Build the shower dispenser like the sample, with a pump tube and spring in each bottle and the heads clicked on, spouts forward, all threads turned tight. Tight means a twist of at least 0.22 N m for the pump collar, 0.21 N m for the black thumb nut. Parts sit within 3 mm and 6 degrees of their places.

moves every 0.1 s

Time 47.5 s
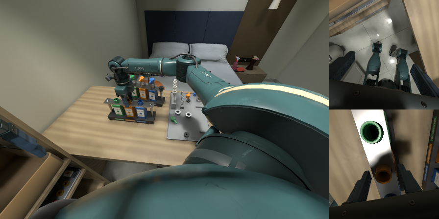C546 R451606369501600500513500599053e522546349 L426557263500600500571500570110e410476194 E455545

R511472504500504500500
R523469507500507500500
R538477511500509500500
R546485514500510500500
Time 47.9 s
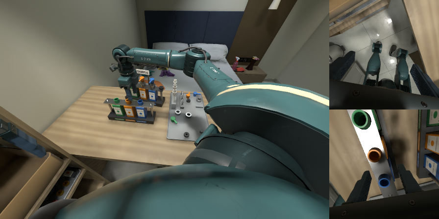C546 R461595372501600500522500597053e532541351 L426557264500600500571500570110e411476194 E455545

R548489515500510500500
R549491515500511500500
R549493515499512500500
R549494516499512500500
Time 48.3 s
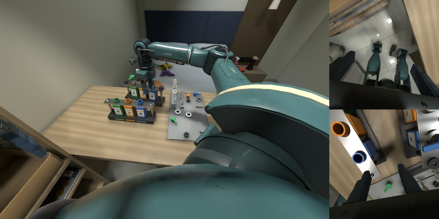C546 R482591378500600500538500592053e550540350 L426557263500600500571500570110e410476194 E455545

R550495516500511500500
R550497515500511500500
R550498515500510500500
R546499514500508500500
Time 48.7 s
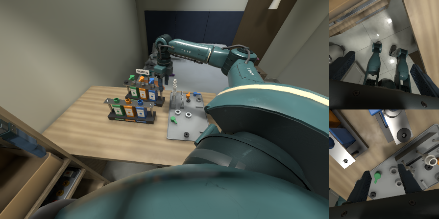C546 R500589383500600500551500586053e566540345 L426557263500600500571500570110e410476194 E455545

R541501513500506499500
R531504510500504499500
R518507506
R507507503
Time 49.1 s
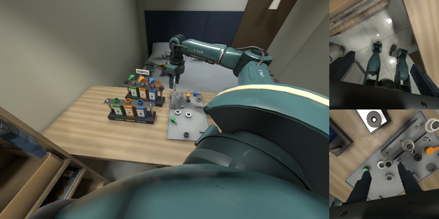C546 R516590388500600500558500582053e574540342 L426557263500600500571500570110e410476194 E455545

R502504501
hold
hold
R502508502501500500482
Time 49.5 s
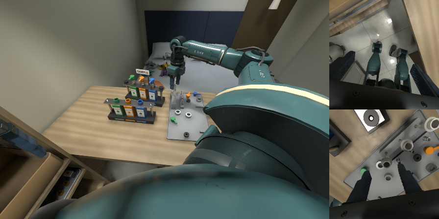C546 R517591388500600500558500582053e574540341 L426557263500600500571500570110e410476194 E455545

R503516504e502499500
R502519503
R501518502
R500515501
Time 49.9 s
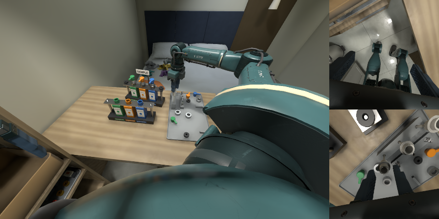C546 R518599390500600500558499582035e574541341 L426558263500600500571500570110e410476194 E455545

R500511500
hold
R500502500
hold
hold
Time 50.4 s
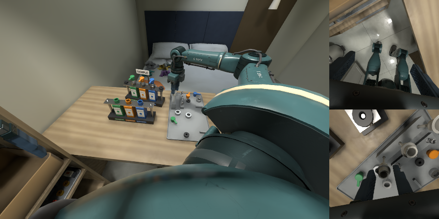C546 R518602390500600500558499582035e574541341 L426558263500600500571500570110e410476194 E455545

R500500500500500501481
hold
hold
hold
